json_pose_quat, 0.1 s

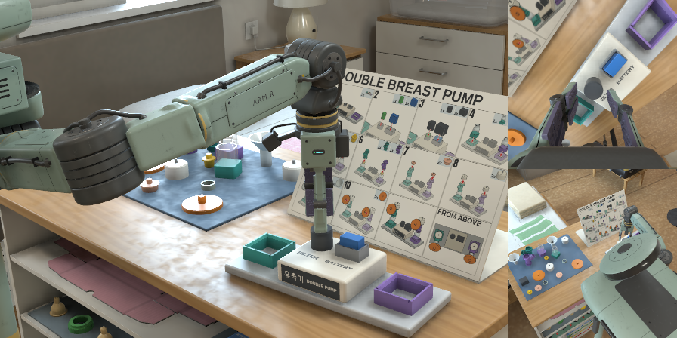R 538 -402 114, 2 1 -100, -74 -68 -2, 50. Base. Camera -326 -1173 634, 64 68 -35, 71 -70 -5
{"arm": {"position": [0.538, -0.402, 0.114], "rotation": [0.009, -0.916, 0.401, -0.006], "gripper": 0.050}, "base": [0.000, 0.000, 0.000]}

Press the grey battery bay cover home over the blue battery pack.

{"arm": {"position": [0.544, -0.368, 0.138], "rotation": [0.009, -0.936, 0.352, -0.006]}}
